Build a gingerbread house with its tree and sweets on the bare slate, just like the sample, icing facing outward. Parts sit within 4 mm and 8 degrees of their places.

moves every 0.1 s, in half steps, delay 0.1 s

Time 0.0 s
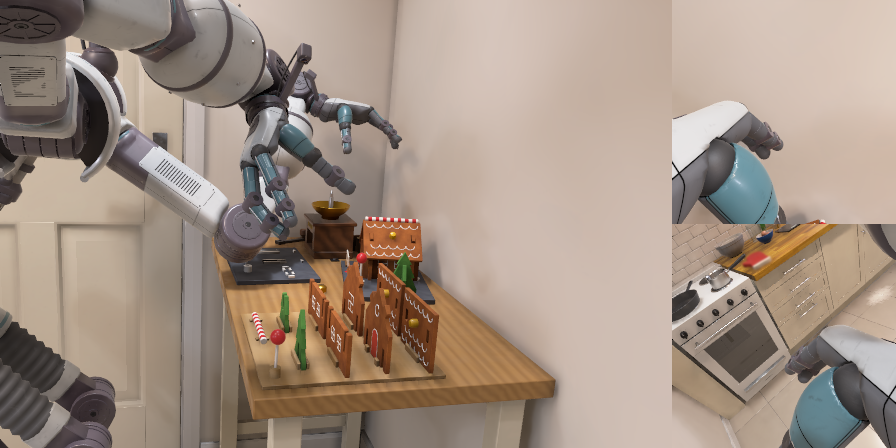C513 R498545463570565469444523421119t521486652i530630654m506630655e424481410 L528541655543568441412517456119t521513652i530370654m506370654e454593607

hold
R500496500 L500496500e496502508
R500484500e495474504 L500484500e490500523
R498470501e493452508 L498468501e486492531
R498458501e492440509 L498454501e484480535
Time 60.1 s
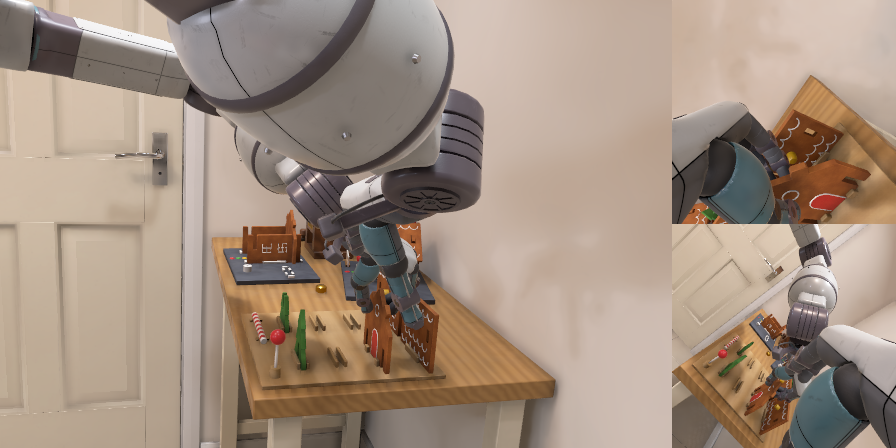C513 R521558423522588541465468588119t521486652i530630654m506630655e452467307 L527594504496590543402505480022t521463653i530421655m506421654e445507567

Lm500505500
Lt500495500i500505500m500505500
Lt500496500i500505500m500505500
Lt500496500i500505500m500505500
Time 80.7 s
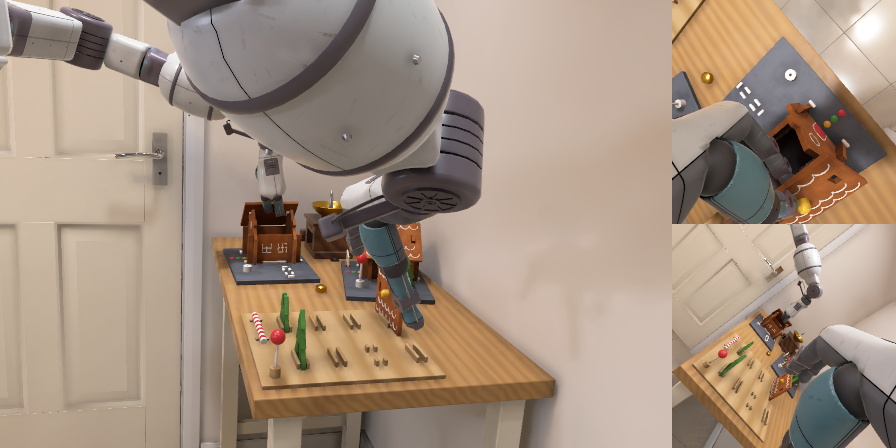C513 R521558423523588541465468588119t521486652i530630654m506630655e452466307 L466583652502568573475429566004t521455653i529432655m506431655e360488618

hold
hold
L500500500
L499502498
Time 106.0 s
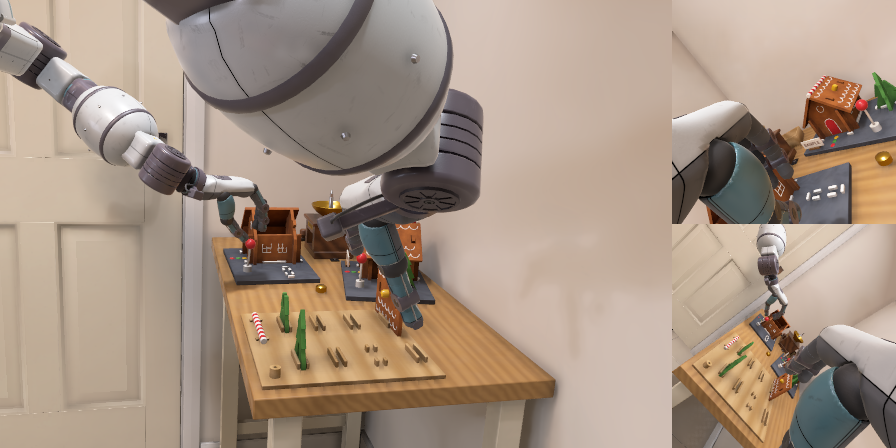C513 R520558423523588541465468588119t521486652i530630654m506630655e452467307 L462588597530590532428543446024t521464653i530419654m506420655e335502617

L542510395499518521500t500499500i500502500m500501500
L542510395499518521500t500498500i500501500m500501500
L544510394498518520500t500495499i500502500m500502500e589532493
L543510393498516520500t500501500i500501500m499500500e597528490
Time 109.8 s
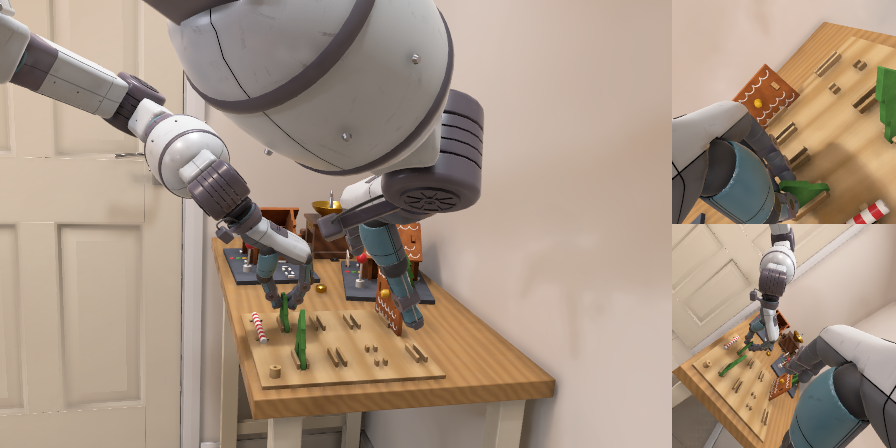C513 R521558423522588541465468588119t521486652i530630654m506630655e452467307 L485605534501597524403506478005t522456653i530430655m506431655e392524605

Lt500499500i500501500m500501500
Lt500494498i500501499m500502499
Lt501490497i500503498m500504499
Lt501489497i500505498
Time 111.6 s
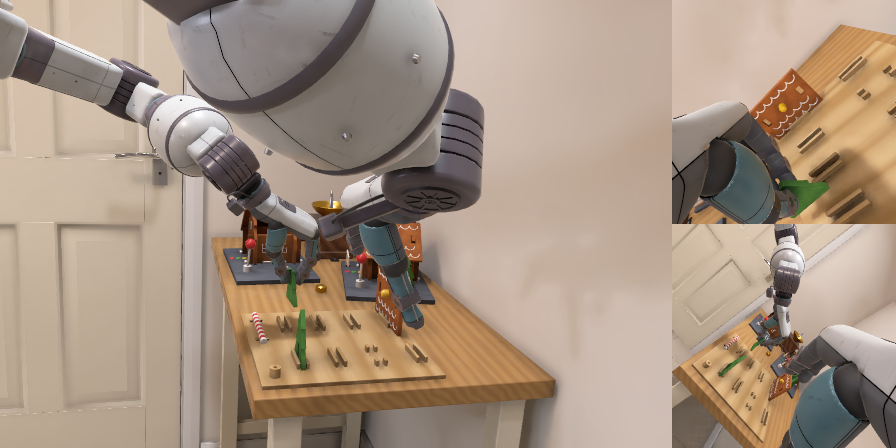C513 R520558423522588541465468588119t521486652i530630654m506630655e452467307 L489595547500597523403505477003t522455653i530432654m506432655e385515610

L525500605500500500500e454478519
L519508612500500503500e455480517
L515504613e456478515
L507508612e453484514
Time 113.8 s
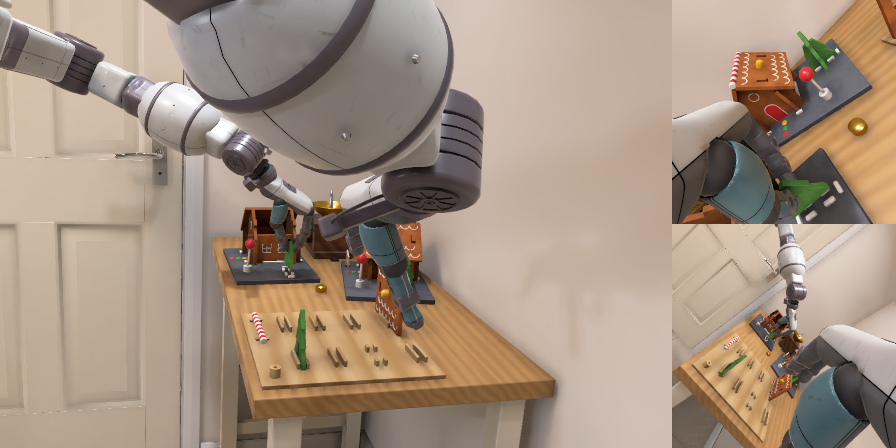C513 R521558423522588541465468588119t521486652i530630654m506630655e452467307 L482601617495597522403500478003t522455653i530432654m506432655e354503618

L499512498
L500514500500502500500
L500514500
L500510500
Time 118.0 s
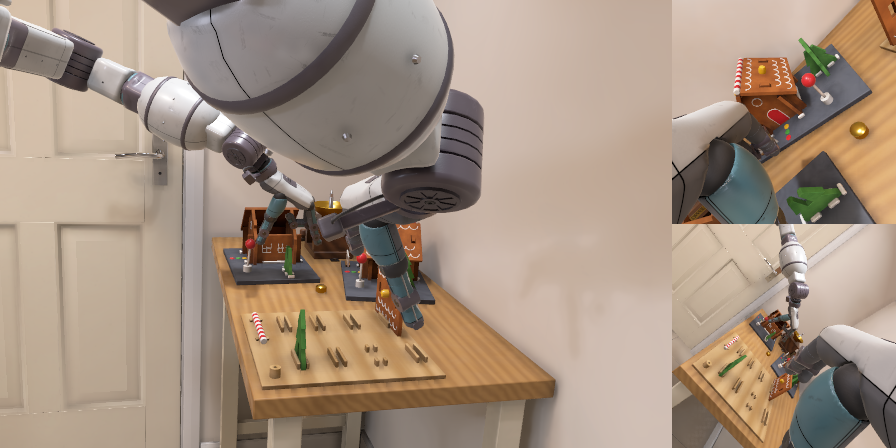C513 R521558423522588541465468588119t521486652i530630654m506630655e452467307 L482597617495597522402500479082t521513652i522376654m509446594e353502618

Lm500500499
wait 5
L501500489
L501500476t500493501i499502500
L504498456t500490501i499505500
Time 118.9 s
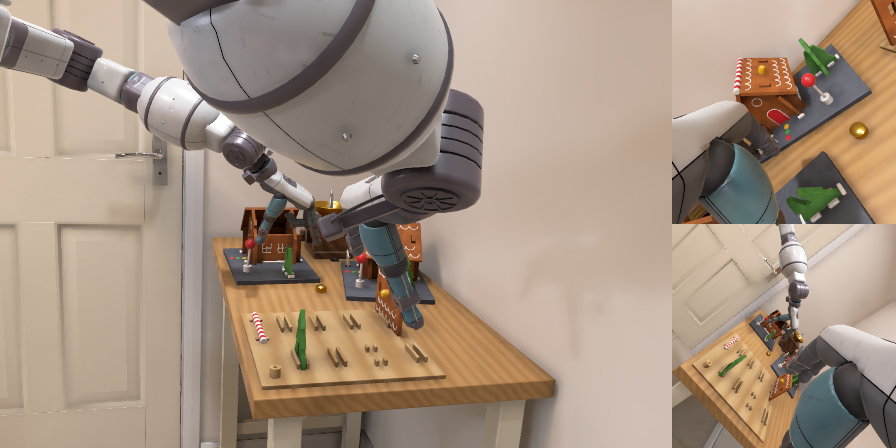C513 R520558424522588541465468588119t521486652i530630654m506630655e452467307 L482597614495597522402500479081t521512652i522377655m509446593e354502618

L506498437t500488501i499507500
L510498416t500489501i500506499
L510498400502500499500t500489500
L512498389t500488500i500505499e543512494
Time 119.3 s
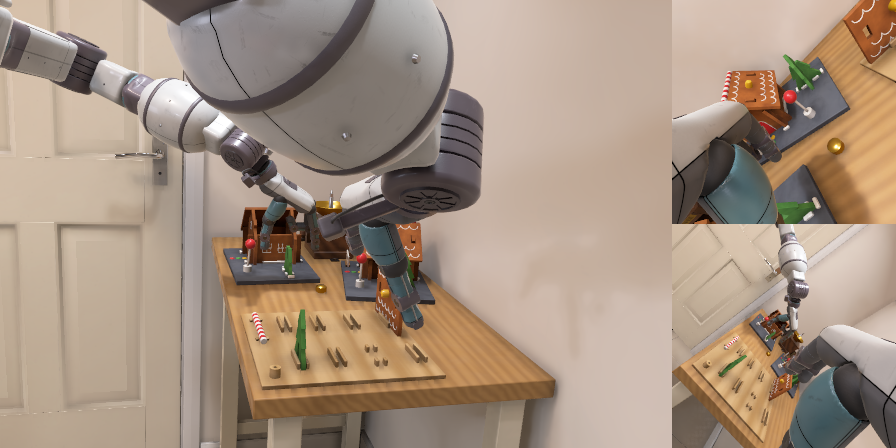C513 R520558423522588541465468588119t521486652i530630654m506630655e452467307 L484596597496597523402501479061t521497653i521388655m509446593e358504617

L512498386500498497500t500490498i500507499e549512492
L514496385t501490493i500509496e555516489
L512498386t502489485i501510491e561520487
L512498386500500500500t502490482i502510486
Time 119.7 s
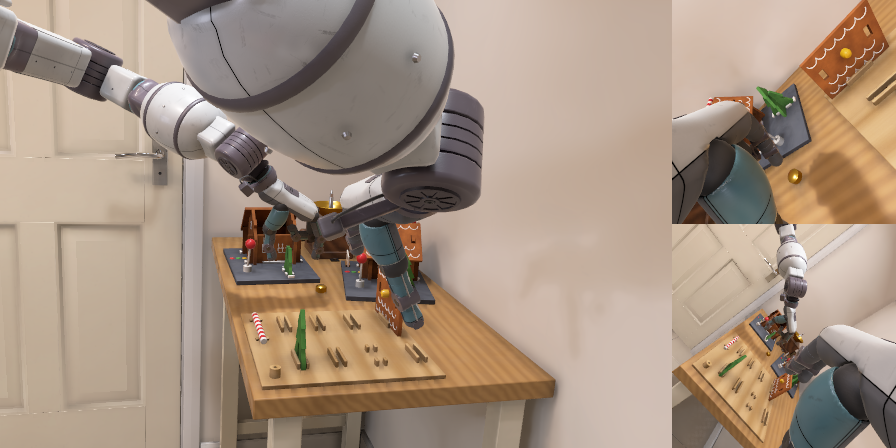C513 R520558423522588541465468588119t521486652i530630654m506630655e453467307 L487595572497597523402502478040t523483646i522399651m509446593e370508615

L512496386t502493487i503509484
L512496386502500499500t500493494i502509490e573526476
L512498386500500497500t500492498i502509495e578526469
L511498385t500490499i501510499e581528464
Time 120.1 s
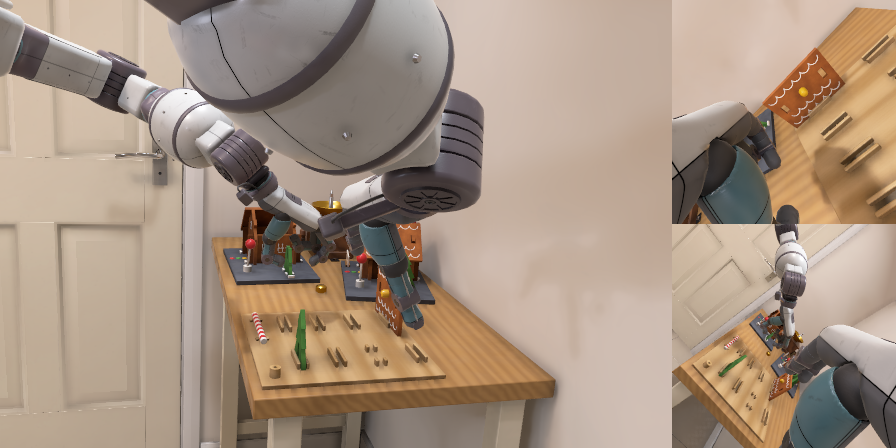C513 R520558424522588541465468588119t521486652i530630654m506630655e453467307 L490595548499597523403504478024t524473633i525411636m509446593e386514610

L509498386t500493500i500506500e585530459
L512496386502500499500i500505500e587530452
L512496386t500501500i500503500e588532446
L512496389t500501500e587530442
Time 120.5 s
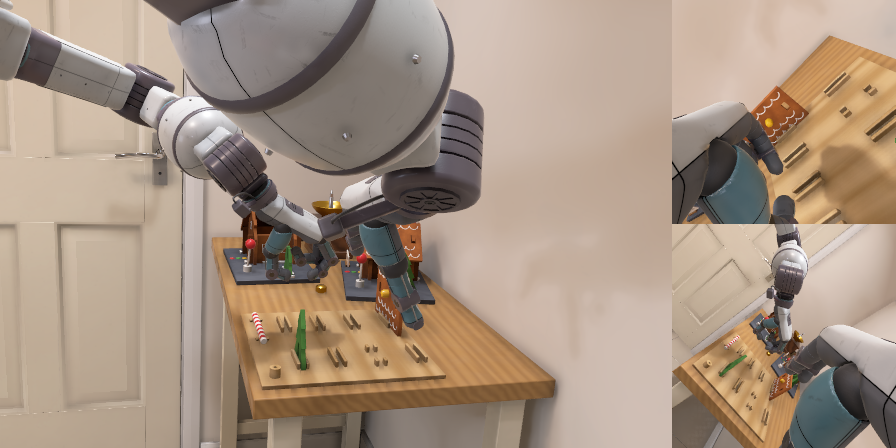C513 R521558424522588541465468588119t521486652i530630654m506630655e453467307 L492594526500597523403505478013t524466633i526418635m509446593e405520600

L511500395500500500500t500499500e580530440
L511496410500498497500t500496500i500501500e568522444
L506498427t500499499i500503499m500500499e554518452
L503500449t500499500i500501500m499500500
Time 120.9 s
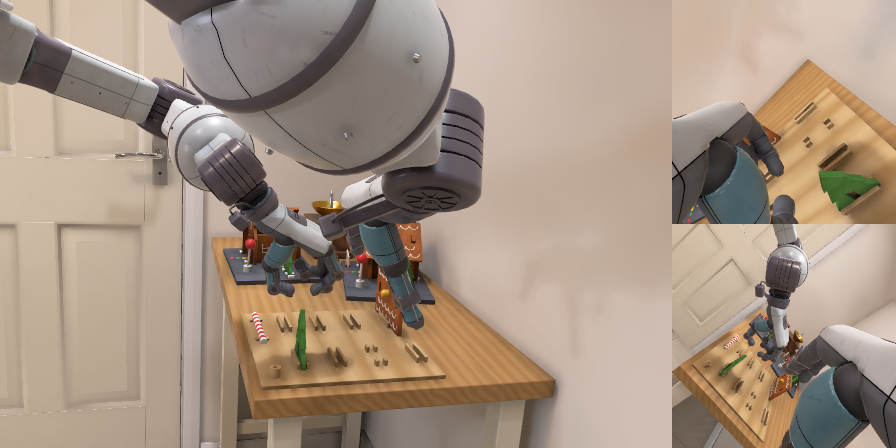C513 R521558423522588541465468588119t521486652i530630654m506630655e453467307 L494593503500597524403506477011t524464633i526421635m509446593e420526588

L504498469i500501500m499500500
L503498488t500498499i500502499m500500498
Lt500499500i500499500m501500500
hold
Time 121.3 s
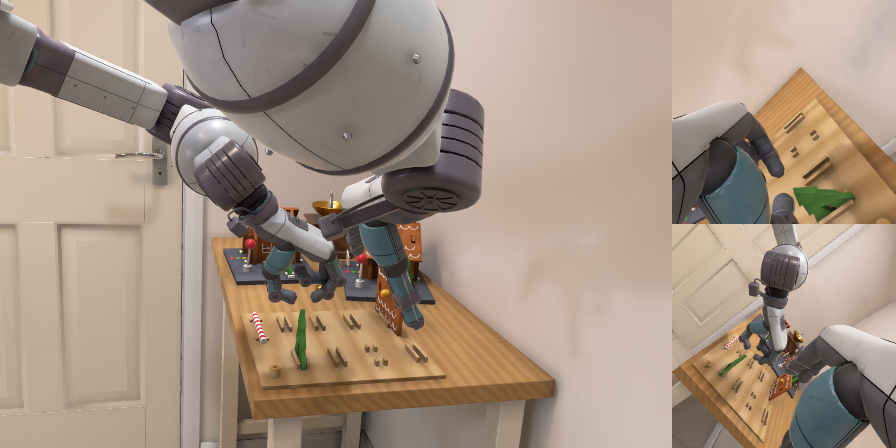C513 R521558424522588541465468588119t521486652i530630654m506630655e452467307 L495593499500597524403506477009t524463633i526422635m509446592e423527585

hold
L500504500
L500506500
L497512500500502500500
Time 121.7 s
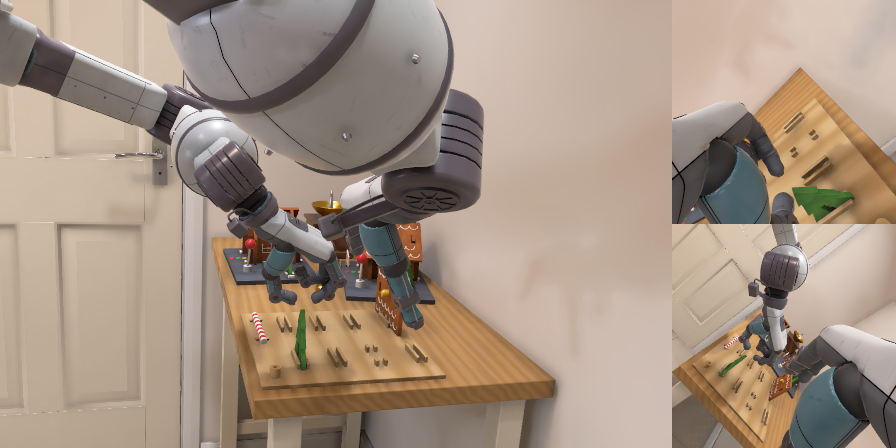C513 R521558423522588541465468588119t521486652i530630654m506630655e452467307 L495594499500597524403506477010t524463633i526420635m509446593e422528585

L497518500
L498526501
L500528500
L500528500e498508497
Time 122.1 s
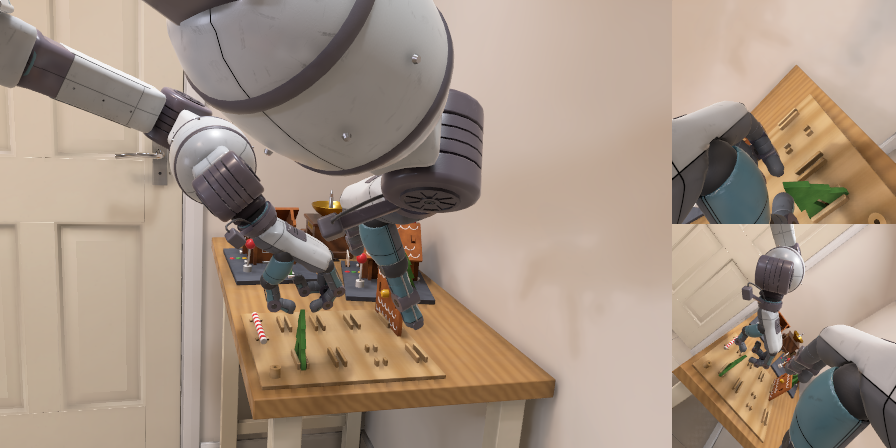C513 R520558423522588541465468588119t521486652i530630654m506630655e452467307 L494599499500597524403506478010t524463633i526420635m509446593e421530584

L500526500e499506498
L500518500e499506498
L499512498e497506500
L502504499499500498500e498500501
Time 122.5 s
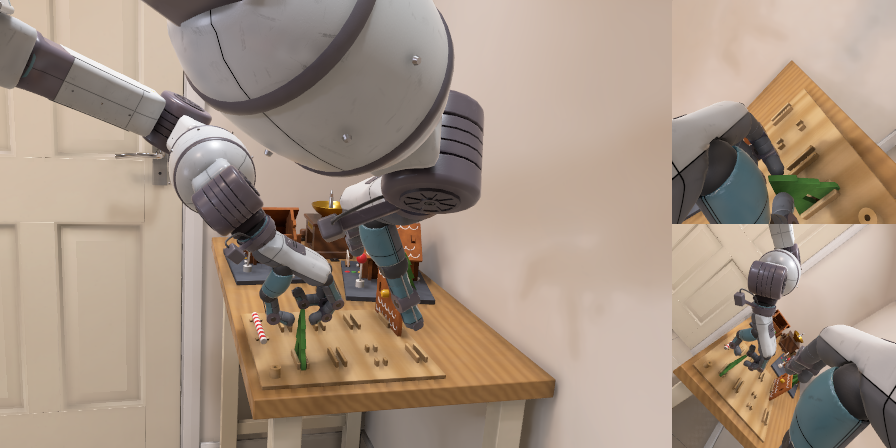C513 R521558423522588541465468588119t521486652i530630654m506630655e452467307 L494603499501597524403506478010t524463633i526420635m509446593e421531584

L500502500e498500501
hold
Lt500499500i500501500
Lt500495500i500505500
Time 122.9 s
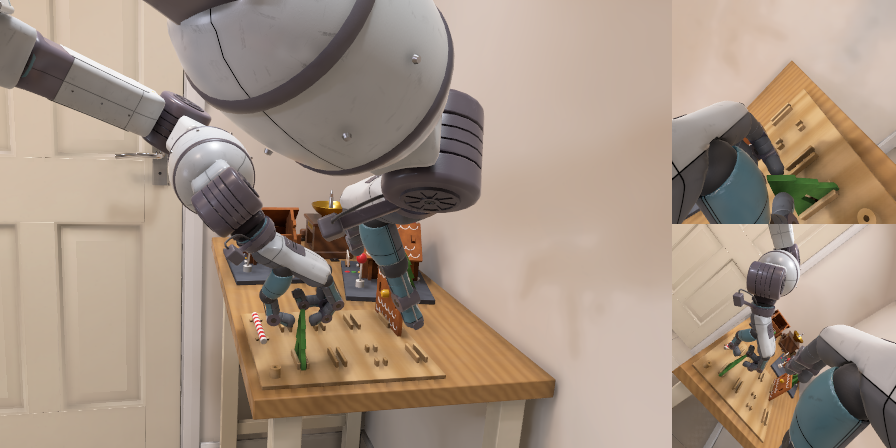C513 R521558423522588541465468588119t521486652i530630654m506630655e452467307 L494603499501597523403506478009t524463633i526421635m509446593e421531584

hold
Li500505500
Lt500498500i500505500
Lt500498500i501505500
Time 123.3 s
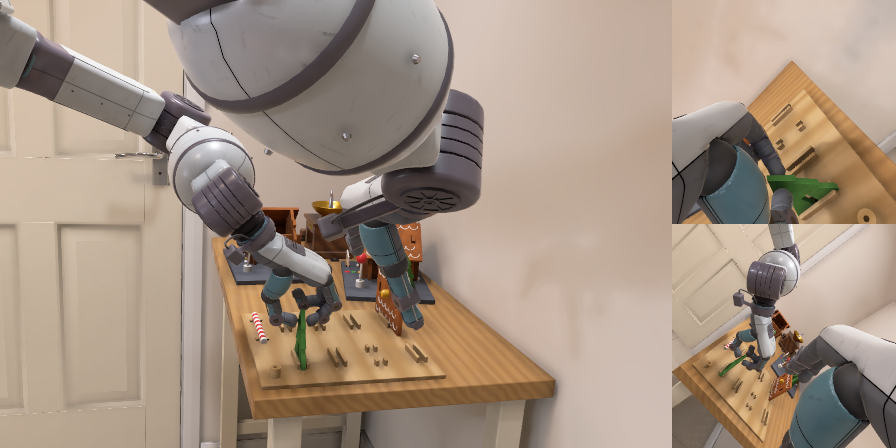C513 R521558423522588541465468588119t521486652i530630654m506630655e452467307 L494603499501597523403506478002t524459633i527427635m509446593e421531584

Lt500497500i501505500
Lt500496500i501505500
Lt500496500i500505500
Lt500499499i500501499
Lt501498498i501502498m500500498
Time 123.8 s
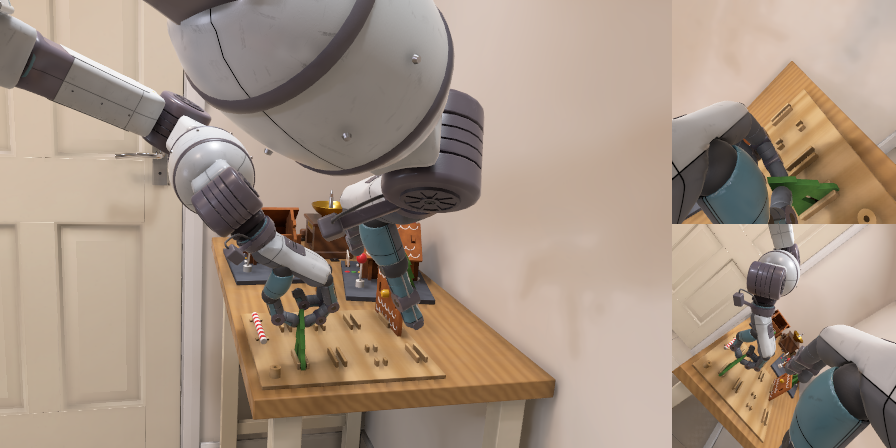C513 R521558423522588541465468588119t521486652i530630654m506630655e452467307 L494603499501597523403506478000t524456634i527432636m509446593e421531584

Lt501495497i501504497m500501496
hold
Lt500495498i500505498m500500496
Lm500500496
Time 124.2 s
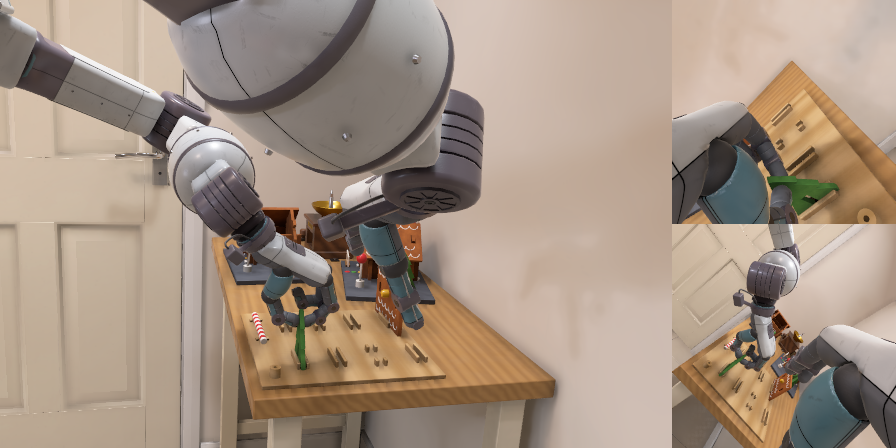C513 R521558423522588541465468588119t521486652i530630654m506630655e452467307 L494603499501597523403506478000t524455633i527432635m509446588e421531584

Li501505498m500500496
Lt501495498m500500496
hold
Lm500500496
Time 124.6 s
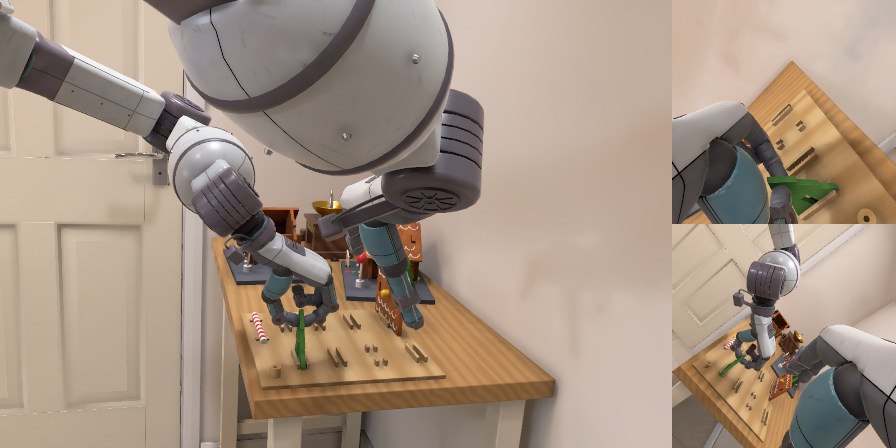C513 R521558423522588541465468588119t521486652i530630654m506630655e452467307 L494603499501597523403506478000t524456633i528432635m509446583e421531584

hold
L500496500
L500490500m500499498
L501480502
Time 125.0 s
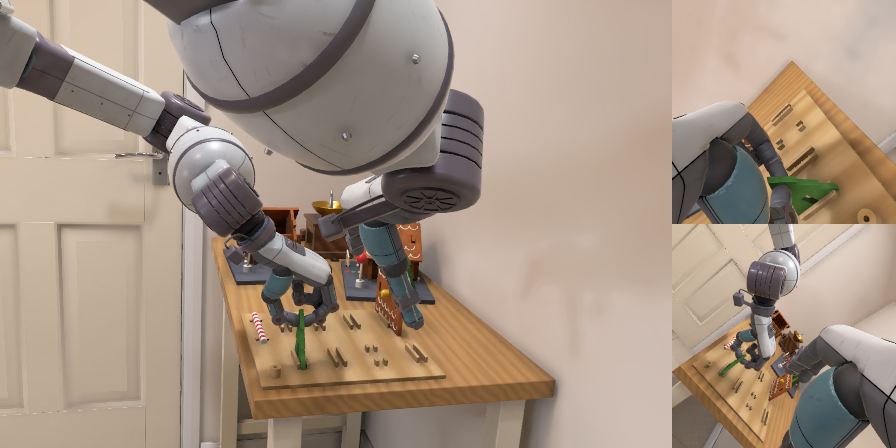C513 R521558423522588541465468588119t521486652i530630654m506630655e452467307 L494602499501597523403506478000t524456633i528432635m509446580e421531584

L500472503500502500500
L497466515500508500500
L496462531501514502500
L494460553500522500500e451450557
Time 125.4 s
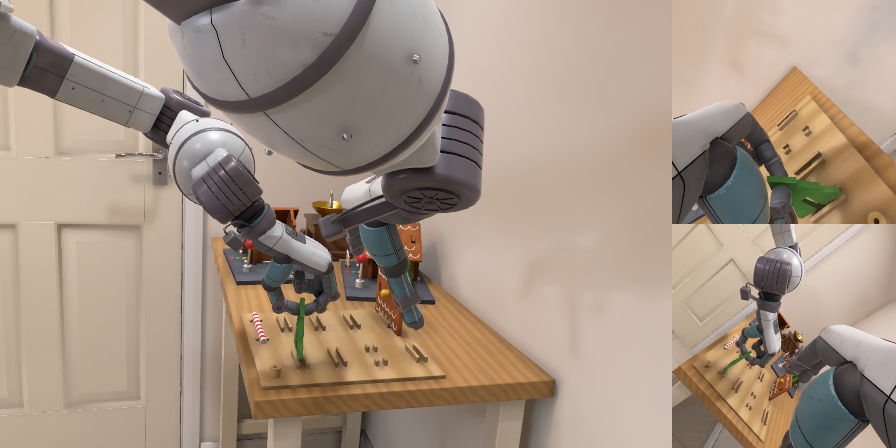C513 R521558423522588541465468588119t521486652i530630654m506630655e452467307 L494595502502597524402506483000t524455633i528432635m509445579e418527588

L491464573500530500500e426442574
L489474595498536501500e398440583
L488482611498538501500e378438584
L487484620498540501500e369436576
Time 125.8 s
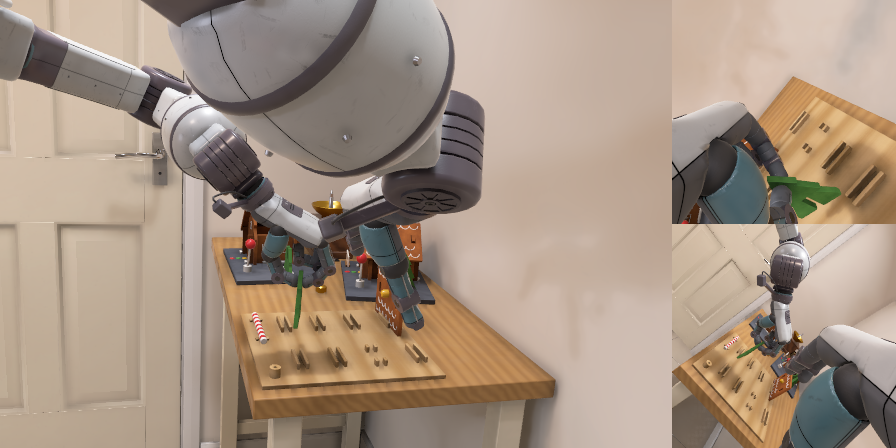C513 R521558423522588541465468588119t521486652i530630654m506630655e452467307 L493590518507597523400506505000t524455633i528432635m509445579e398514605

L487486622498542501500
L487488622498542501500
L488486621498542501500
L490488610497538502500
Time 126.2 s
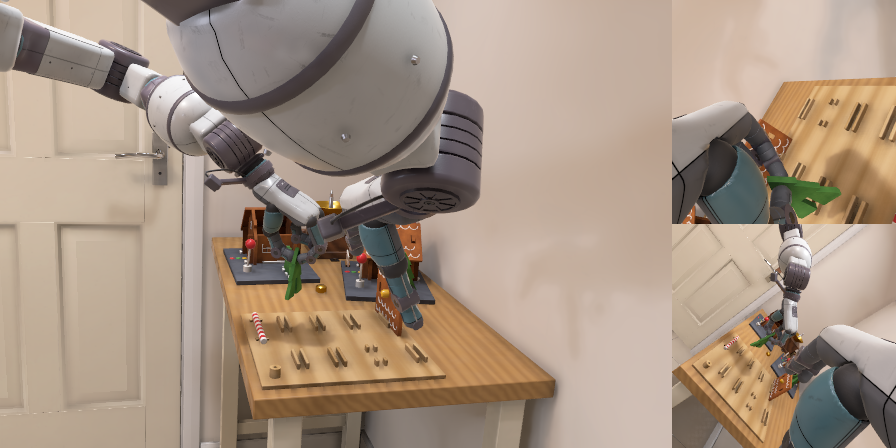C513 R520558423523588541465468588119t521486652i530630654m506630655e452467307 L490586546514597520408505539000t524455633i528432635m509445579e373502615

L491490599497534502500e434456516
L492490590498530501500e452462510
L492490587500528500500
L492492583498528501500
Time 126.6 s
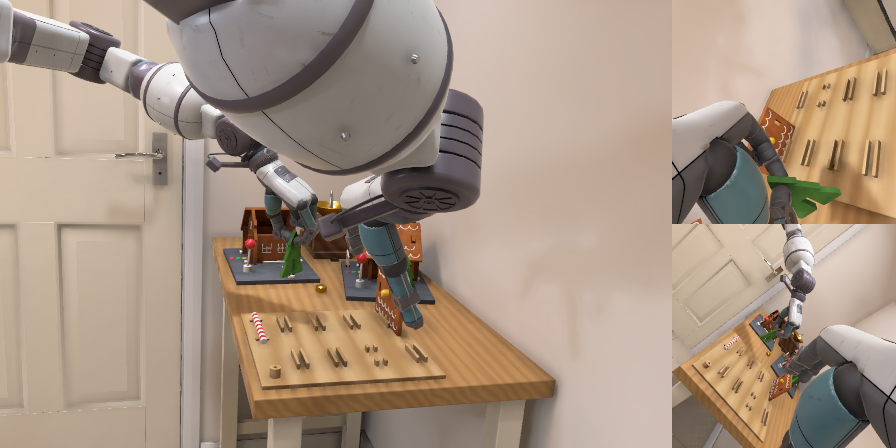C513 R520558423522588541465468588119t521486652i530630654m506630655e452467307 L488584564517597515418505557000t524455633i528432635m509445579e361495618

L493492582498528501500
L493490585501528502500
L493492585501530502500e483516501
L492490593498534501500e494520499
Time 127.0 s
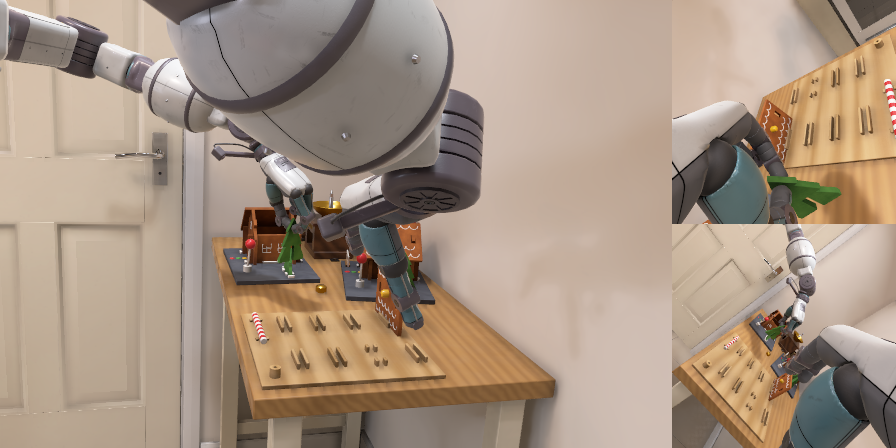C513 R520558424523588541465468588119t521486652i530630654m506630655e452467307 L486582582520597512432505573000t524455633i528432635m509445579e355496618

L490490607498538501500e504512499
L491488611500540500500e519506498
L490496604501538502500e533510497
L494504586500534503500e542510495
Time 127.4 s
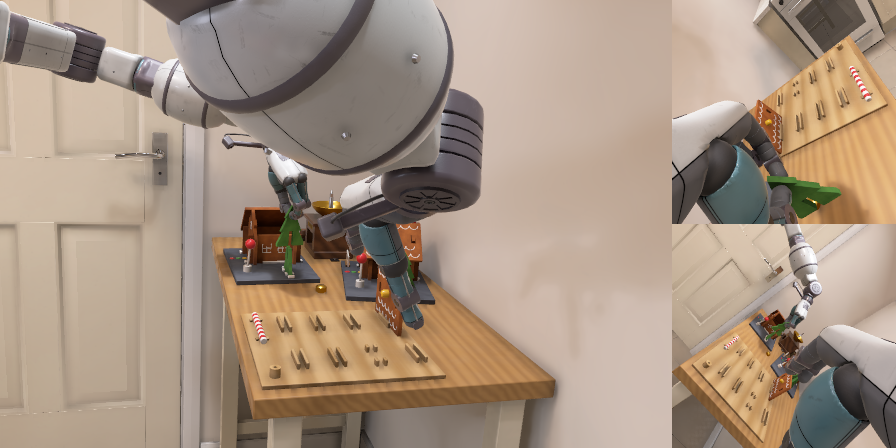C513 R520558423523588541465468588119t521486652i530630654m506630655e452467307 L484580604523597505455506589000t524455633i528432635m509445579e358498618

L495510565500528503500
L498512542502518503500
L497514522504510502500
L499512508504506502500
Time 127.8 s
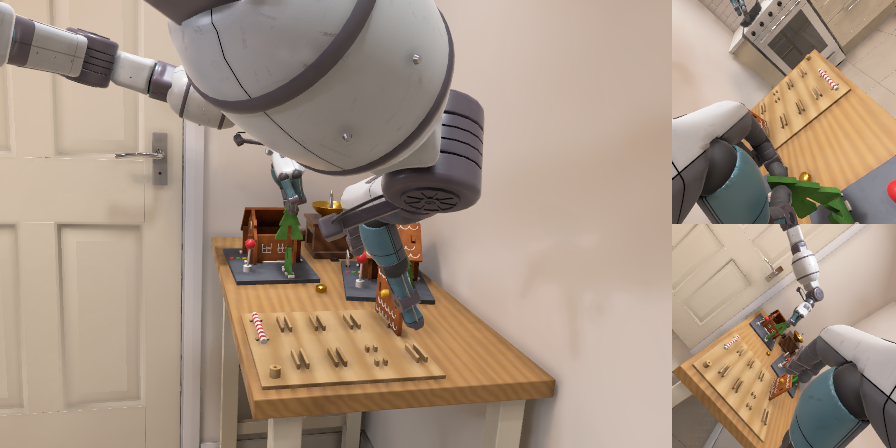C513 R521558424522588541465468588119t521486652i530630654m506630655e452467307 L483582617522597500472506596000t524455633i528432635m509445579e365500617

L500506503501502502500
hold
hold
hold
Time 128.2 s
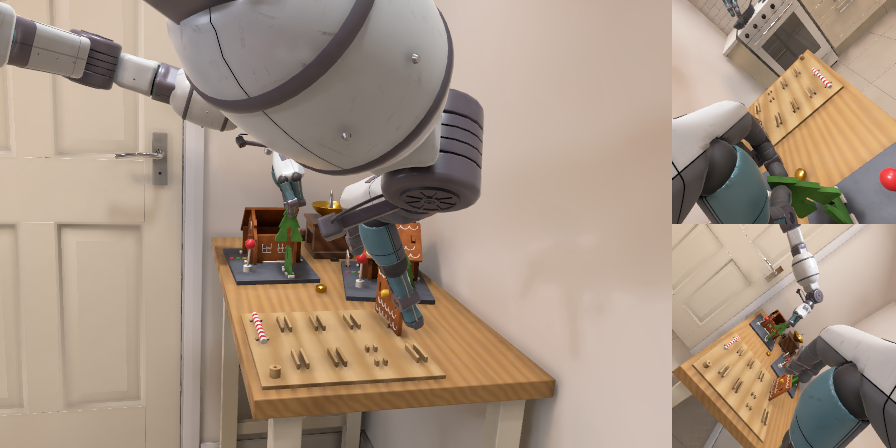C513 R521558423522588541465468588119t521486652i530630654m506630655e452467307 L483583618522598501473505596000t524455633i528432635m509445579e365501617

hold
L500502497500498500500
L500506497497496500500
L500508497496496498500
L502508499496494498500
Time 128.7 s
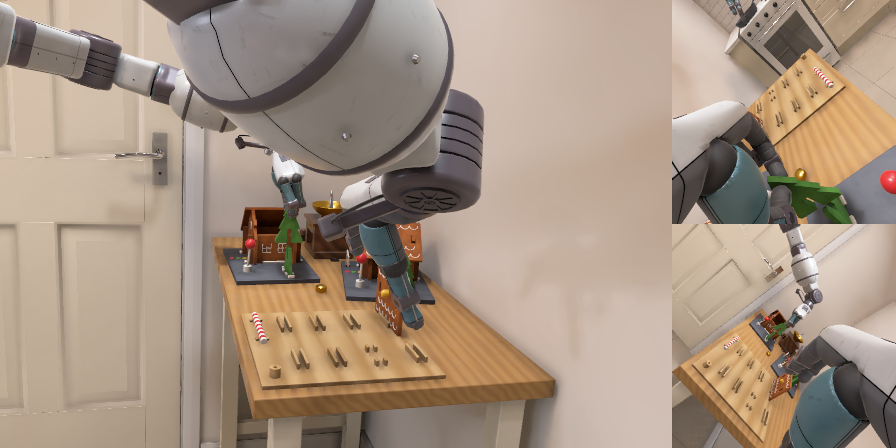C513 R521558423522588541465468588119t521486652i530630654m506630655e452467307 L483584617522597500470507595000t524455633i528432635m509445579e365501617

L502506499496494498500
L500504497497496500500
L499504498
L500502500499498498500
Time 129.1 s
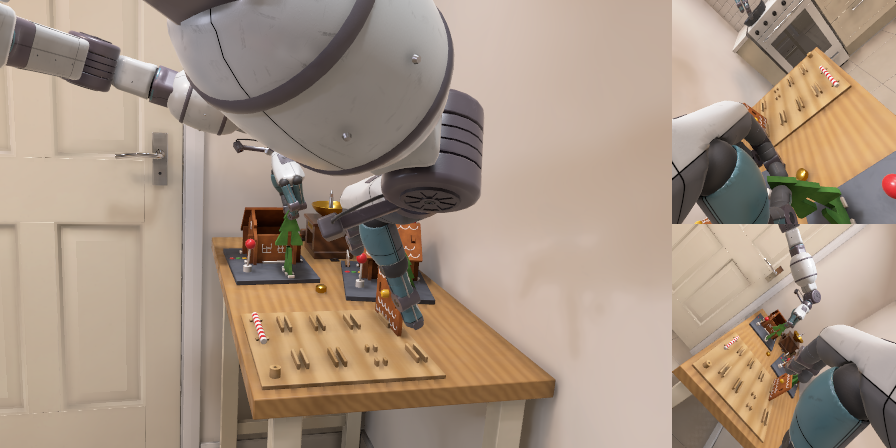C513 R520558423522588541465468588119t521486652i530630654m506630655e452467307 L483585617523597499468509594000t524455633i528432635m509445579e364502617

hold
L500500500500500500500
hold
hold
hold
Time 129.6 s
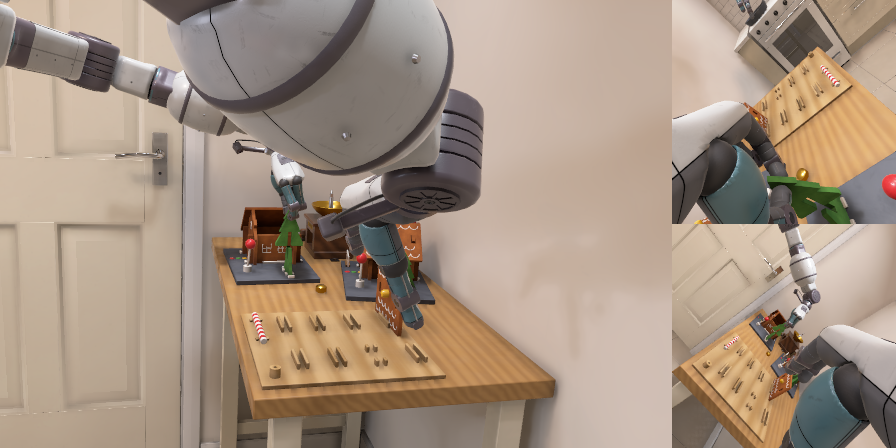C513 R521558423522588541465468588119t521486652i530630654m506630655e452467307 L483585617523597498468509594000t524455633i528432635m509445579e364502617

L500502500
L500504500
L500506500
L502514499
L502522499
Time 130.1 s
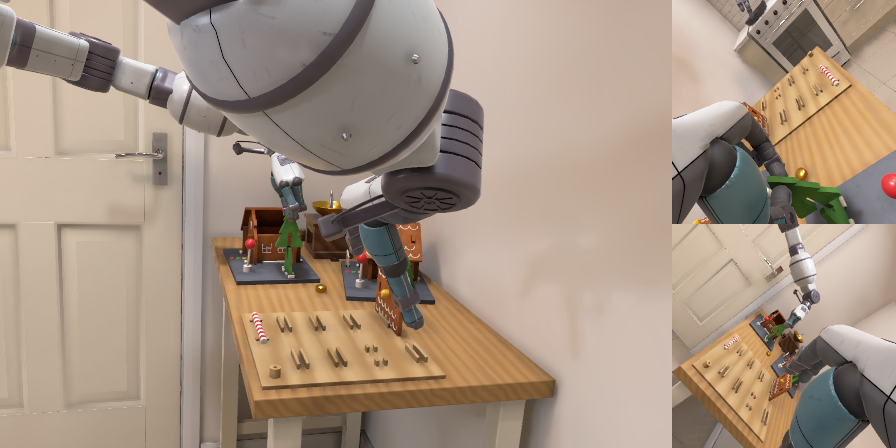C513 R520558423522588541465468588119t521486652i530630654m506630655e452467307 L483587616523597498468509594000t524455633i528432635m509445579e365503617

L500534500
L498542501
L498548501e515512496
L501544502
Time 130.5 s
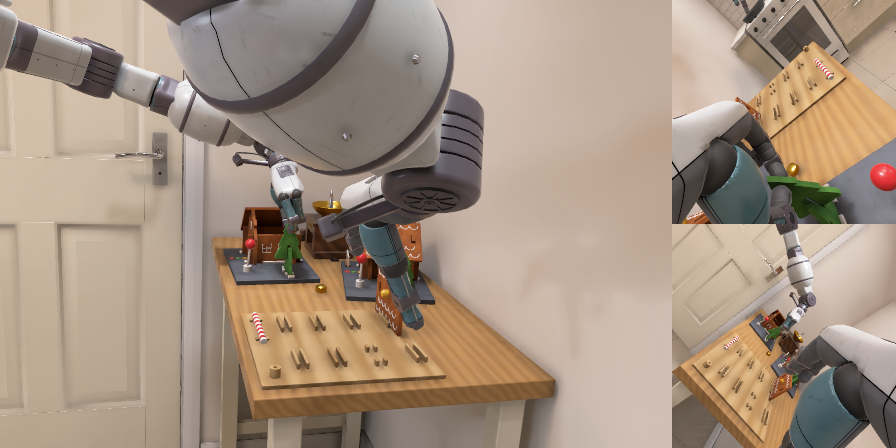C513 R520558424523588541465468588119t521486652i530630654m506630655e452467307 L483596617523597498468509594000t524455633i528432635m509445579e367505616

L502538499
L499532498
L500518500
L498510501
